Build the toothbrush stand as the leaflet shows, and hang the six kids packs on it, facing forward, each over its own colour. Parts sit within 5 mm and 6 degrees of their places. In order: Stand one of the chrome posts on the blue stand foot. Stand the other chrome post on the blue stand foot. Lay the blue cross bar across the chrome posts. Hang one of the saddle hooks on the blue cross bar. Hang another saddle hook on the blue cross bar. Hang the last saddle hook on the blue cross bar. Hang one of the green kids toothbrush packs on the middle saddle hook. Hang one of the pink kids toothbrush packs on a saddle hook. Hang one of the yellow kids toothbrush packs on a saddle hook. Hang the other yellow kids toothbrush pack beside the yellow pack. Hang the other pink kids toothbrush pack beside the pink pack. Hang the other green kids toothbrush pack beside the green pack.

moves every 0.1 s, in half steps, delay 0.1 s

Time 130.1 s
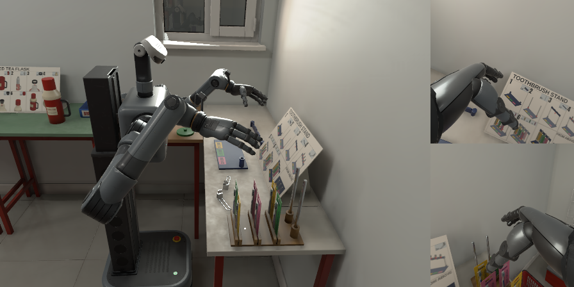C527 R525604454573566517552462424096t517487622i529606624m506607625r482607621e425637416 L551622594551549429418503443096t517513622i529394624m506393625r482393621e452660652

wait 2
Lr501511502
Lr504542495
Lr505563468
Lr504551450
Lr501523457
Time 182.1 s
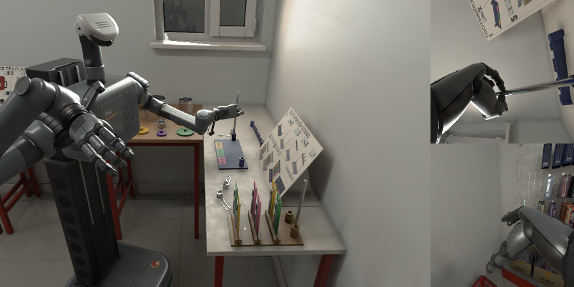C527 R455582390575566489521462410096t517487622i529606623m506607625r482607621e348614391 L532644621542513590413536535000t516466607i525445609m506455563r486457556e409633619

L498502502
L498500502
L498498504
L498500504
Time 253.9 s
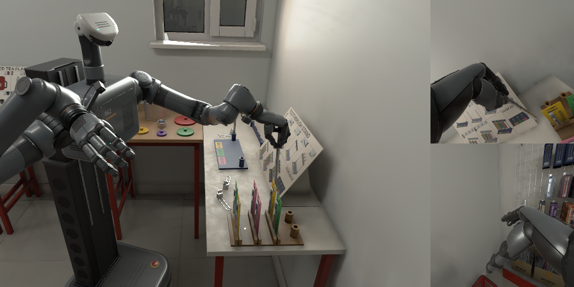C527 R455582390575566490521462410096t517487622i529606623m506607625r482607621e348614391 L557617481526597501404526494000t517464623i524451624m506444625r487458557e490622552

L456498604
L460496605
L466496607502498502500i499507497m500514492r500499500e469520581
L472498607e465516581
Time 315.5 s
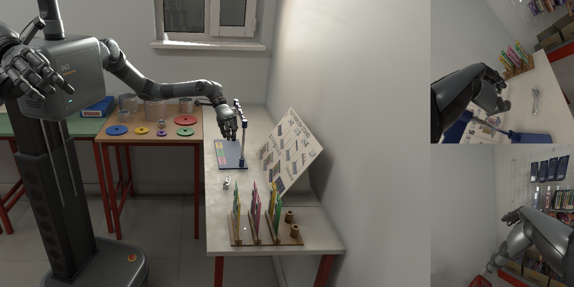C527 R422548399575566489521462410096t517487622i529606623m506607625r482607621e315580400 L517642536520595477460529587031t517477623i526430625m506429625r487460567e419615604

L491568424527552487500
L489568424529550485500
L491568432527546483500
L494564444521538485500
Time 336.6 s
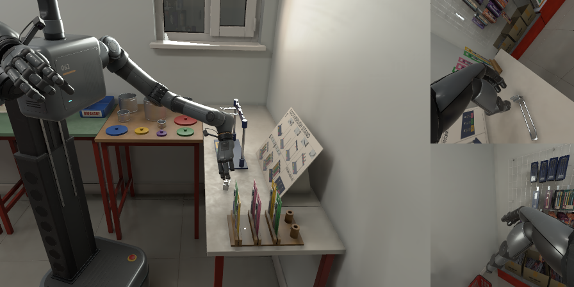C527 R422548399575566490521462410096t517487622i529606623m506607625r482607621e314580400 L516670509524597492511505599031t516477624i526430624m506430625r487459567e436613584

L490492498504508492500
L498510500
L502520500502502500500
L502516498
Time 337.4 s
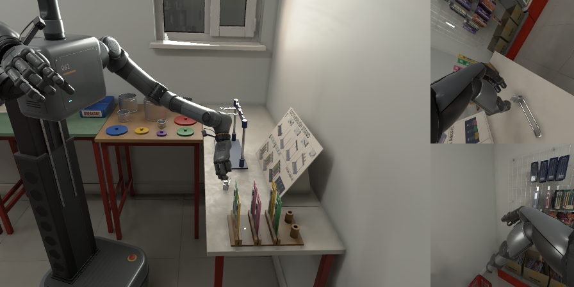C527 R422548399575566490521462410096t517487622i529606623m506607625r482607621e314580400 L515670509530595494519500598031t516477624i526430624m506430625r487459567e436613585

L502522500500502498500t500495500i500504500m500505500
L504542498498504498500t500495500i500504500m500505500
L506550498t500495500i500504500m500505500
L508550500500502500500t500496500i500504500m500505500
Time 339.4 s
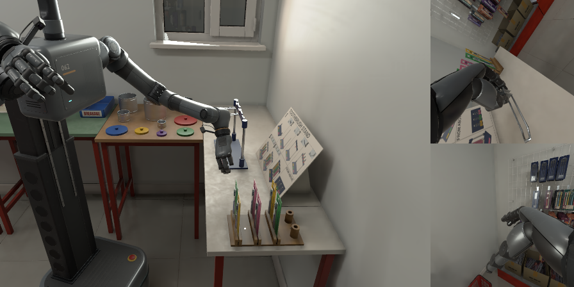C527 R422548399575566490521462410096t517487622i529606623m506607625r482607621e314580400 L516664513531595498505501600006t516464623i525441624m506442625r487459560e433614590

L498416564502436500500
L503418566502434498500r500499498
L509422566500434498500e478510509
L517424571500432500500
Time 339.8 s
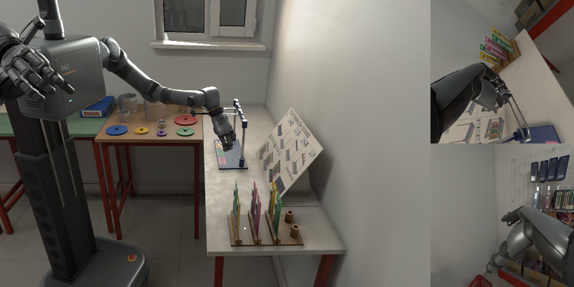C527 R422548399575566490521462410096t517487622i529606623m506607625r482607621e314580400 L515645528529595512459501591006t516464623i525441624m506442625r487458557e425614599

L525428571502432500500
L535432573502430500500
L543438576502430500500
L551442576502430498500
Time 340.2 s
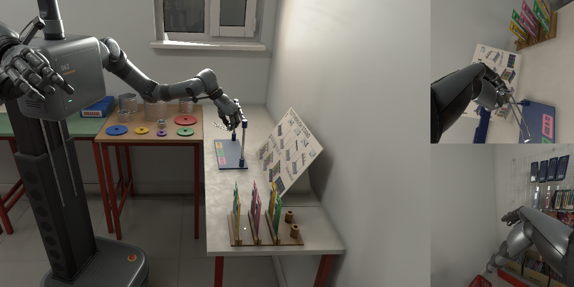C527 R422548399575566490521462410096t517487622i529606623m506607625r482607621e314580400 L520629545519595524419501559006t516464623i525441624m506442625r486458556e426615598

L555446576502430498500
L553460570502436500500
L550478560502448500500
L539504537502466500500
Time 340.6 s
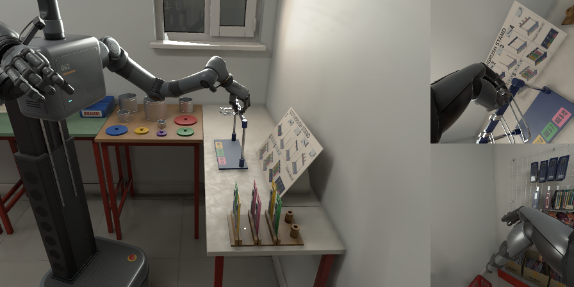C527 R422548399575566489521462410096t517487622i529606623m506607625r482607621e314580400 L531618561505595531401501512006t516464623i525441624m506442625r486458556e435610593

L525520519500482500500
L512518508
hold
L498502500502500500500
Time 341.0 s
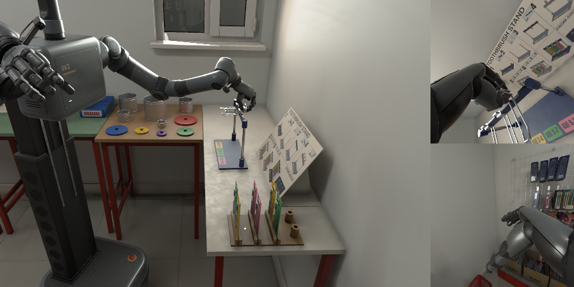C527 R422548399575566490521462410096t517487622i529606623m506607625r482607621e314580400 L537620567499595531400501495006t516464623i525441624m506442625r486458556e439608590

hold
hold
hold
L496502498498502496500
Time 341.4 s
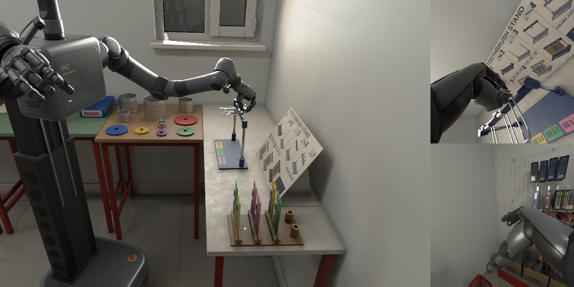C527 R422548399575566490521462410096t517487622i529606623m506607625r482607621e314580400 L537620567500595532400501495006t516464623i525441624m506442625r486458556e439608590

L492504498496506494500
L492506498496506492500
L492506498498504492500
L496508496498504496500
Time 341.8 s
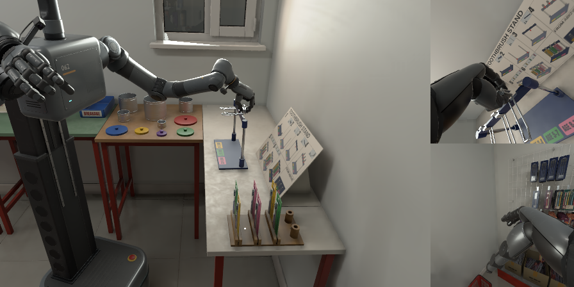C527 R422548399575566490521462410096t517487622i529606623m506607625r482607621e314580400 L536621566504595530400505498006t516464623i525441624m506442625r486458556e436610591

L498512498
L500510500
L500510500
L500510500
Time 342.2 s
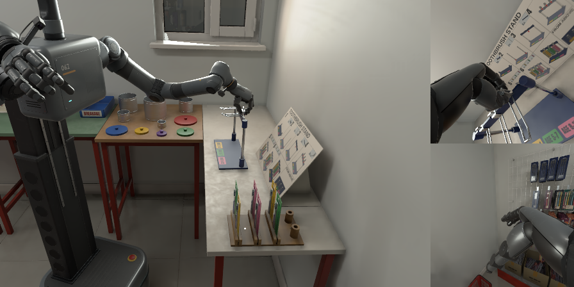C527 R422548399575566490521462410096t517487622i529606623m506607625r482607621e314580400 L535623566507595529400507500006t516464623i525441624m506442625r486458556e434611592

L500510500
L498514500500500500500t506465482i498519491
L500518502
L502516502
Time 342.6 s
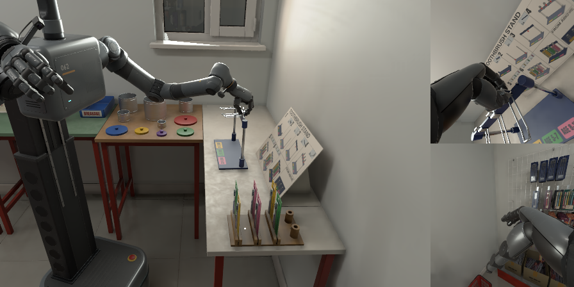C527 R422548399575566490521462410096t517487622i529606623m506607625r482607621e314580400 L535625566507595529400507500006t516464623i525441624m506442625r486458556e433612592

L502510500
L498508500
L498508500
L498510498
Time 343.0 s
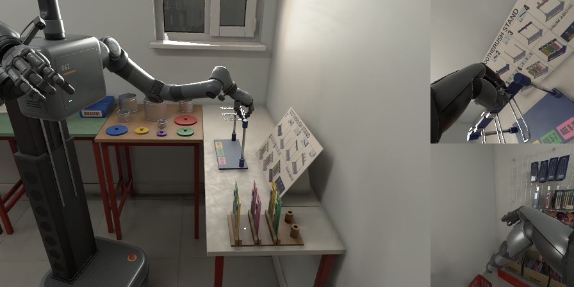C527 R422548399575566490521462410096t517487622i529606623m506607625r482607621e314580400 L535628566507595529400507500006t517464623i525441624m506442625r486458556e432612592

L500510500
L502510500
L500510500
hold
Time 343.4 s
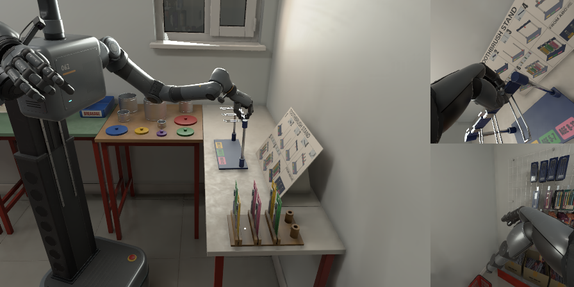C527 R422548399575566490521462410096t517487622i529606623m506607625r482607621e314580400 L535630566507595529400507500006t516464623i525441624m506442625r486458556e432613592

hold
hold
hold
hold
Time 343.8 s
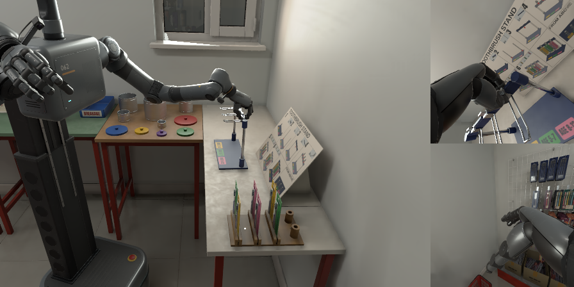C527 R422548399575566490521462410096t517487622i529606623m506607625r482607621e314580400 L535630566507595529400508500006t516464623i525441624m506442625r486458556e432613592

Lt503478491i499512495m500513494
L500504502t500496499i500502499m500502499
Lt500501500i500499500m500499500
Lt500501500i500499500m500499500
Lt500501500i500498500m500498500
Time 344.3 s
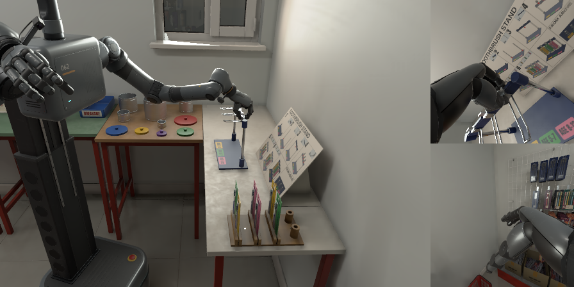C527 R422548399575566490521462410096t517487622i529606623m506607625r482607621e314580400 L535630566507595529400507500009t516466623i525440624m506441625r486458556e432613592

Lt500502500i500498500m500498500
Lt501507499i501492500m500492499r500501503
Lt501511500i501490501m500491500r500502506
Lt500507500i501493500m500493500r500502508
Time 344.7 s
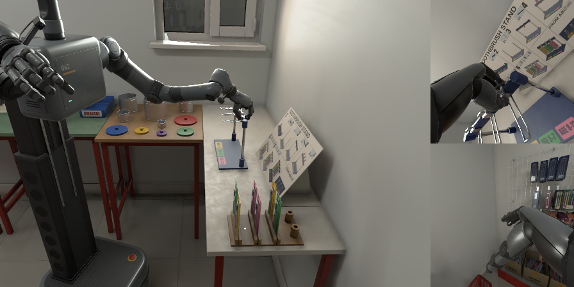C527 R422548399575566490521462410096t517487622i529606623m506607625r482607621e314580400 L535630566507595529400507500016t516469623i525436624m506437625r487458557e432613592

Li500499500
L500484500t500497500m500501500r500500505
L500456500t501489498i500505499m500506498r500500502
L500438492500500498500t500498500i500501500m500503500r500500502
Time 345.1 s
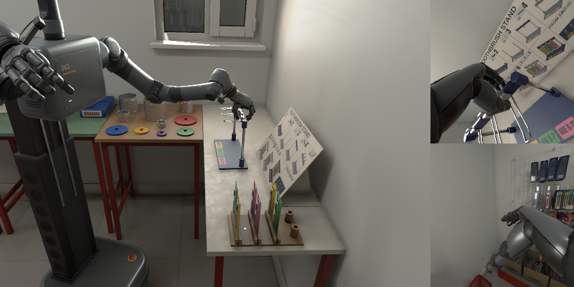C527 R422548399575566490521462410096t517487622i529606623m506607625r482607621e314580400 L535629566507595529400507500029t517476623i526430625m506431625r487460565e432613592

L497436482500500496500t500497500i500502500m500502500
L494446460500500494500t501487497i499507499m500507498r500500498
L491456430498500488500t500502500i500500501m500501500r500499500
L488468407497500486500t501493498i500504499m500504499r500500499
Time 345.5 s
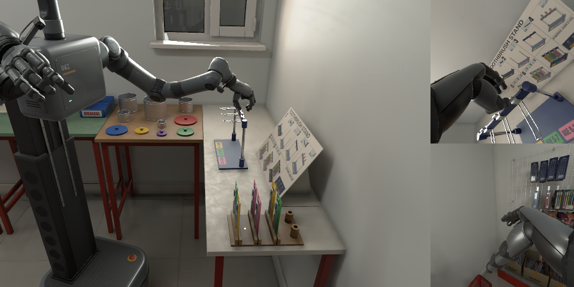C527 R422548399575566489521462410096t517487622i529606623m506607625r482607621e314580400 L534616562510595529401510500016t517467622i525434624m506436624r487460566e436610590

L486476397497500484500t499508502i500498500m500496501r500500501
L484486395497500484500i500499500m500497501e510506460
L484494395495500484500e508506460
L486504397493502486500
